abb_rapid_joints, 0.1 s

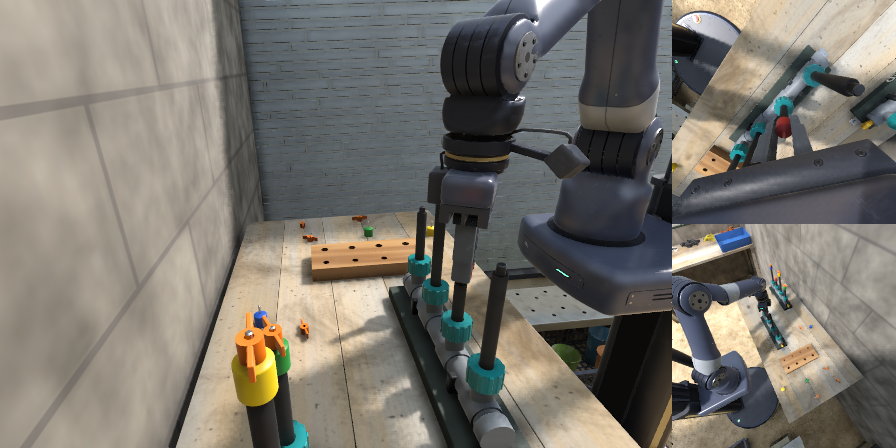R joints -34 34 81 0 65 66, 450 265 177, 0 0 -100, 52 85 0, 21. Torso joints 514. Base. Camera 628 636 401, -7 -92 -39, -99 10 -4
MoveAbsJ [-34.2,33.6,81.1,-0.2,65.1,65.8], vmax, fine, tool0;
g_MoveTo 21.0;
Set_torso [513.8];
Set_base [0.0,0.0,0.0];

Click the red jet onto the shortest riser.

MoveAbsJ [-34.2,34.2,81.5,-0.2,64.1,65.7], vmax, fine, tool0;
g_MoveTo 11.9;
